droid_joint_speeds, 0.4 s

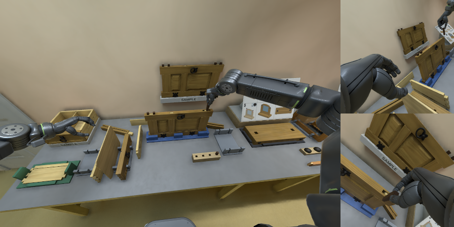R joints 102 54 -105 95 70 -57 49, 611 -264 327, -1 0 -100, 100 1 -1, 1, tips 13 30 104, 14 48 105, 6 38 52, -8 35 47, -18 35 43. L joints 58 86 -73 100 152 -33 -52, 497 331 303, 15 -55 -82, -83 38 -40, 35, tips 13 -16 104, 17 -63 105, 3 -64 105, -10 -64 102, -23 -66 92. Torso joints 786. Base. Head -5 43. Camera 136 -7 712, 73 -7 -68, -9 -100 0

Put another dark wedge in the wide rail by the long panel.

[-0.09, -0.09, 0.03, -0.16, -0.01, 0.06, -0.05, 0.99, 0.003, 0.001, 0.001, -0.002, 0.000, -0.001, 0.000, 0.000, 0.000, -0.001, 0.003, -0.002, 0.000, 0.000, 0.000, 0.00, 0.01, 0.00, 0.01, 0.01, 0.00, -0.01, 0.56, 0.000, 0.000, 0.000, 0.000, 0.000, 0.000, 0.000, 0.000, 0.000, 0.000, 0.000, 0.000, 0.000, 0.000, 0.000, 0.000, 0.000, 0.000, 0.000, 0.00, 0.00]
